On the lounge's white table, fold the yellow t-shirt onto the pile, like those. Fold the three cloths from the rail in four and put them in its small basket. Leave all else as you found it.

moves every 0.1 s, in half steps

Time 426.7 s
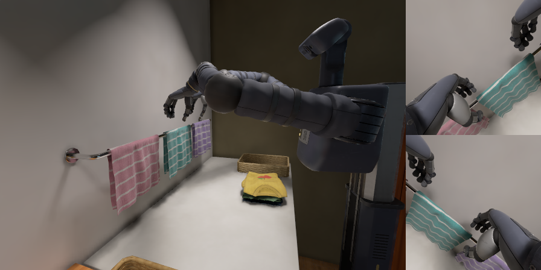C509 R490514514481598507405480525046t515516624i521577626m504577625r487578621l472580609e588472555 L473514469481598507587520455046t515484624i521423626m504423626r487422621l472420609e514492376

R459516521e479504492 L458516523
R461520520503498501500r500499500l500499500 L462518524501502502500l500501500
R464526518t500501500 L465526520
R470534516 L470534516500502500500
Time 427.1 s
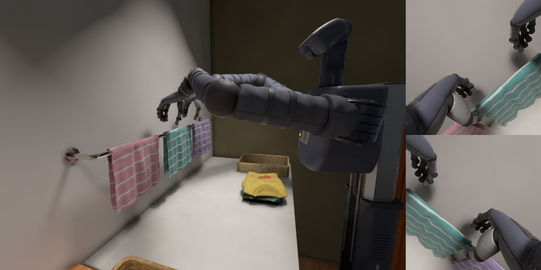C509 R482519518481598508405479524045t515517624i521576626m504577625r487577621l472579609e583474554 L465519473481598507586521454044t515483624i521424626m504424626r487423621l472421609e513495381

R478542510500500500500 L476542511e498514510
R485546507 L485546507
R493546503 L493544503
R496540502 L496540502
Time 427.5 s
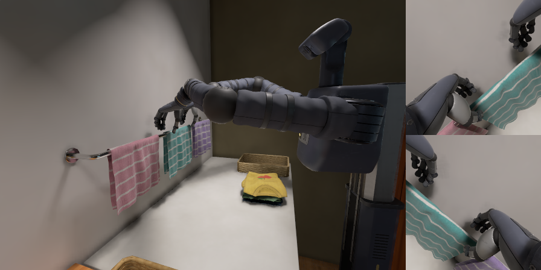C509 R479528519481598508405480524044t515517624i521576626m504577625r487577621l472579609e580478554 L461528475481598508586520453044t515483624i521424626m504424626r487423621l472421609e512499382

R498530501e496506502 L498530501
R498520501 L500522500
R500510500 L500510500
hold
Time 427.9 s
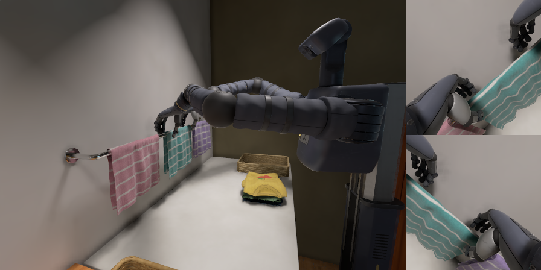C509 R478532520481598508405479524044t515517624i521576626m504577625r487577621l472579609e579479554 L461532475481598508586521454044t515483624i521424626m504424626r487423621l472421609e512502382

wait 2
Rt500505500i500494500m500495500r500495500l500495500 Lt500495500i500506500m500506500r500505500l500504500
hold
Ri500494500m500495500r500495500l500495500 Li500506500m500506500l500504500
Rt500504500i500494500m500495500r500495500l500495500 Lt500496500i500506500m500506500r500505500l500505500
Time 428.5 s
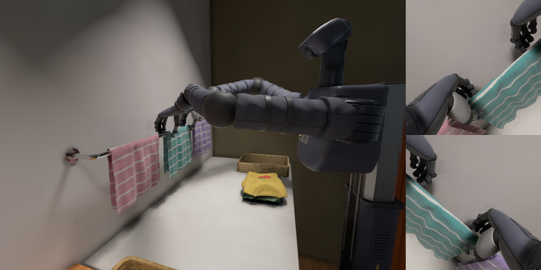C509 R479532520481598508405479524035t515521624i521571626m504572625r487572621l472574609e579479554 L461532475481598508586521454034t515479624i521429626m504429626r487427621l472425609e512502382

Ri500494500m500495500r500495500l500495500 Lt500496500i500506500m500506500
Rt500504500i500494500m500495500r500495500l500495500 Lt500496500i500506500m500506500r500504500l501505500
Rt500504500i500494500m500495500r500495500l500495500 Lt500496500i500506500m500506500r500504500l501505500
Rt500504500i500494500m500495500r500495500l500495500 Lt500495500i500506500m500506500r500504500l500505500
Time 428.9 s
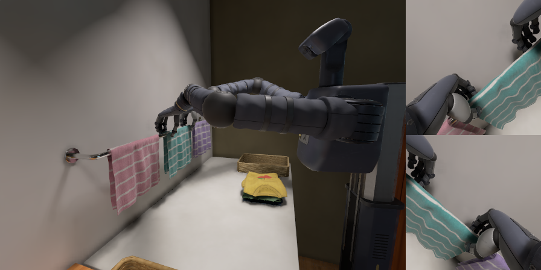C509 R479532520481598508405479524024t516525624i521563626m504566625r487566621l472568609e579479554 L461532475481598508586521454023t516474624i521436626m504436626r487432621l473431609e512502382

Rt499504500i500494500m500495500r500495500l500495500 Lt499495500i500507500m500506500r500504500l500505500
Rt499504500i500493499m500495500r500495500l500495500 Lt499495500i500508499m500506499r500504500l500505500
Rt500504500i500492499m500495500r500495500l500495500 Lt500495500i500509499m500507499r500504500l500506500
Rt500505500i500491499m500495500r500495500l500495500 Lt500495500i500507499m500507499r500504500l500506500
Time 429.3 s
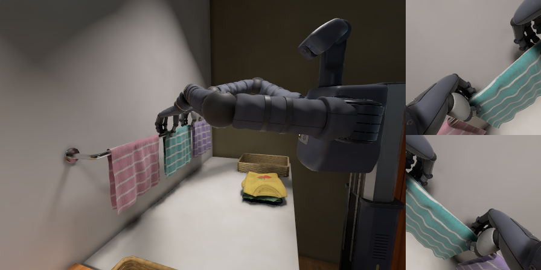C509 R478532520481598508405479524016t515529625i521560627m504559626r487559622l472561609e579479554 L461532475481598508586521454015t515470625i522440627m504442627r487438621l472438610e512502382

Rt500506500i500497499m500495500r500495500l501495500 Lt500493500i500505499m500507499r500504500l500506500
Rm500494499r500495500l501495500 Lt500494499i499508498m500504498r500509500l500510500
Rt500502499m500493499r500494500l500495500 Lt501488497i499512497m500506497r500513500l500509500
Rt500506499i500495499m500497499l500495500 Lt501483494i499516495m500508496l501507499
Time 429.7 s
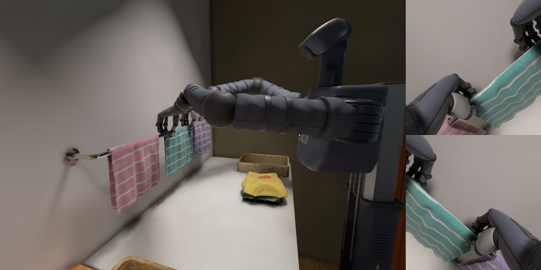C509 R478532520481598508405479524015t515529626i521560626m504558627r487557623l473556609e579479554 L461532475481598508586521454014t515470626i522440627m504442627r487444623l472448610e512502382

Rt501511497i500492498m500496498r501496498 Lt501482494m501509496r501504498
Rt501516496i499490497m501496497r501495498 Lr502507497
Rt501519494i499489496m501495497
Rt501519495r501496498 Lr501505498
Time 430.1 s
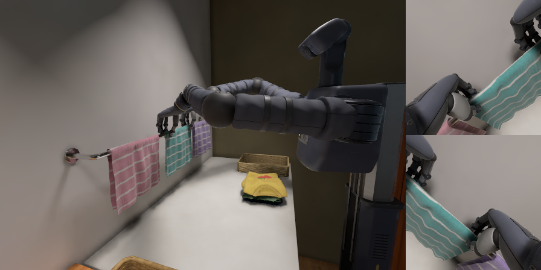C509 R478532520481598508405479523014t515529625i521559626m504558626r487556623l472552609e579479554 L460532475481598508586521453013t515470625i522441627m504443627r487445623l473451609e512502382

Lr501505498
Lr501506498
Rr500497499 Lr501505498
hold
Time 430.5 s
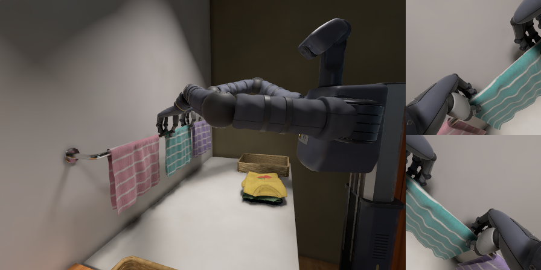C509 R478532520481598508405479524014t515530625i521559626m504558626r487556622l472552609e579479554 L460532475481598508586521454013t516470625i523441627m504443627r487445623l473451609e512502382

Lr501506498
R505498498
R505496498 L508494499
R505494498 L508492499
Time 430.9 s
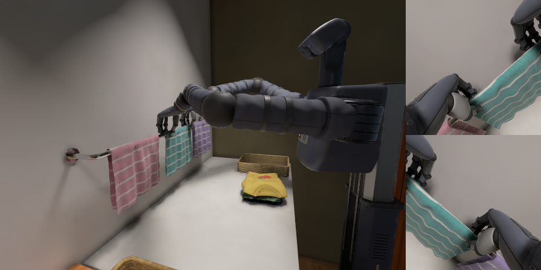C509 R478532520481598508405480524014t515530625i521560626m504558626r487557622l472552609e579479554 L460532475481598507586520454013t516470625i523441627m504443627r487445624l473451609e512502382

R507490497 L510488498m500508497
R507488497 L510486498
R507486497 L510484498r501506497
R509482496 L511480495
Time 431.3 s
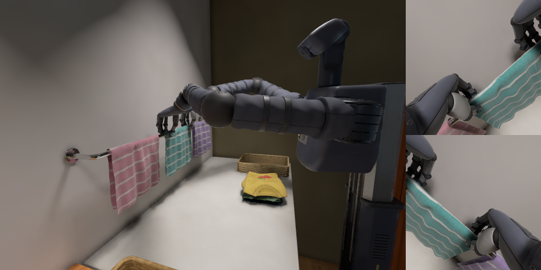C509 R478532520482598508405480524014t515530625i521560626m504558626r487557622l472552609e579479554 L460532475481598507586520453013t516470625i523441627m504443627r487445624l473451609e512502382

R509480496 L511478495
R508478494 L512476497
R510476493 L514474496
R510476493r501497499l500499500 L514472496r501505498
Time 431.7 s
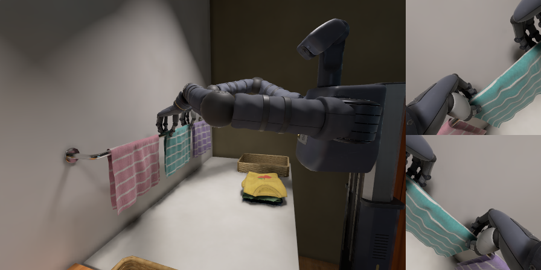C509 R478530520481598508405480524014t515529626i521559626m504558626r487555622l472552609e580478554 L460531475481598507586520453014t516471625i523441627m504443628r487446623l473451609e512502382

R509484496m500494498 L514472496
R506496499 L512484497t501483495
R499498503r500499500 L502498499t501492498i499508497m500503498
R496496502 L496498500
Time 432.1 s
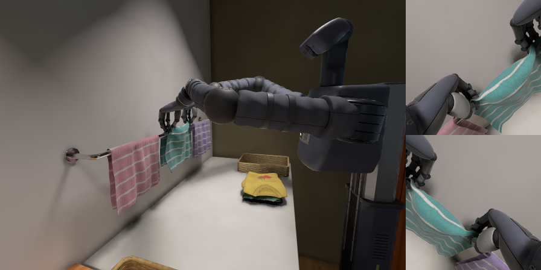C509 R480527519481598508405479524000t515540623i521553624m504554625r488553621l472551609e580478554 L463527474481598508586521453000t516461623i522448626m504448625r488450621l473451609e512500382

R500494500i500494498m500498499 L497496499t501491497
R504492498r500499500 L504492498m500503499
R504492498 L504490500i498509497
R502492499 L503492501
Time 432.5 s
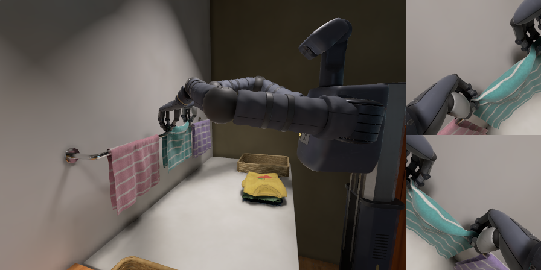C509 R480526519481598508405479524000t515540623i521553625m504553624r488552621l472551609e580477554 L463526474481598508586521454000t516461623i522447626m504448625r488450621l473451609e512499382

R500494500r500499500l500499500 L500494500
R500496500 L501494497t501490497
R501496497 L501496497
Rr500499500
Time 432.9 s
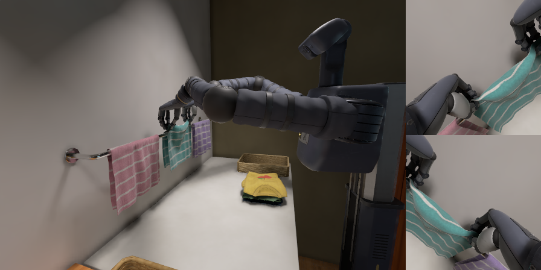C509 R480525519481598508405479524000t515540623i522553625m504553624r488551621l472551609e581477554 L463525474481598508586521453000t515461623i521447626m504449625r488450621l473451609e513499382

Lm500503499
Li500509497
Rr500499500
Lt501489497i499510497
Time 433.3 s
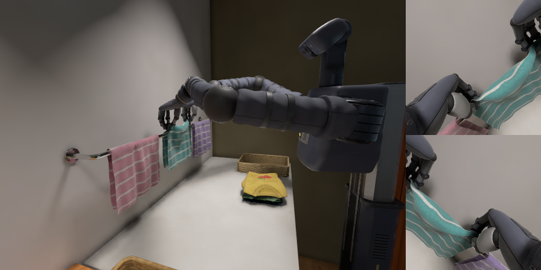C509 R480525519481598508405479524000t515540623i522553625m504553624r488550621l472550609e581477554 L463525474481598508586521454000t515461623i522448626m504449625r488450621l473451609e513499382

hold
Rr500499499 Lm501503498
Lt501488496i499510496m501504499
Lt501487496
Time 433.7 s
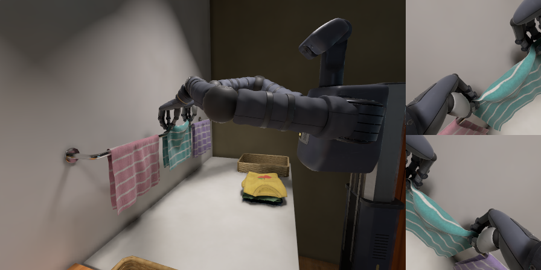C509 R480525519481598508405479524000t515540623i522553625m504553624r488549621l472550609e581477554 L463525474481598508586521454000t515462624i521448626m504449625r488450621l473451609e513499382

Li499511496
Lm500504498
hold
hold
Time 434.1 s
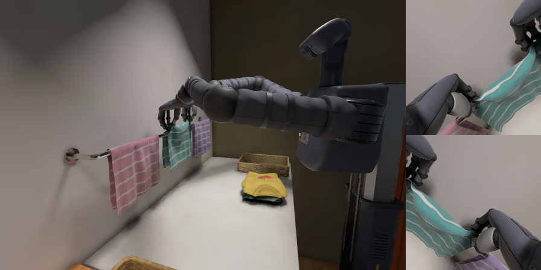C509 R480525519481598508405479524000t515540623i522553625m504553624r488549620l472550609e581477554 L463525474481598508586521454000t515462624i521448626m504450626r488450621l473451609e513499382

hold
hold
hold
hold
